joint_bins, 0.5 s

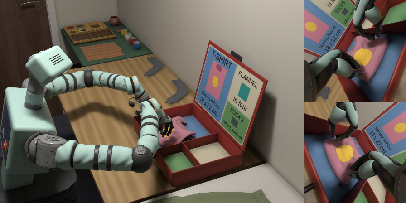R joints 91 50 -62 98 83 -82 70, 625 -65 856, 0 0 -100, 92 39 0, 5, tips 13 31 105, 18 48 105, 3 48 105. L joints 88 45 -56 97 82 -88 71, 625 52 858, 0 0 -100, -92 39 0, 5, tips 13 -31 105, 18 -48 105, 4 -48 105. Torso joints 122. Base. Camera 44 -1393 1882, 32 80 -51, 93 -38 -2

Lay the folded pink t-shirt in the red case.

121 131 129 138 112 136 133 134 128 114 128 128 142 128 128 142 128 120 131 129 138 112 136 132 133 128 142 128 128 114 128 129 113 127 128 128 128 128
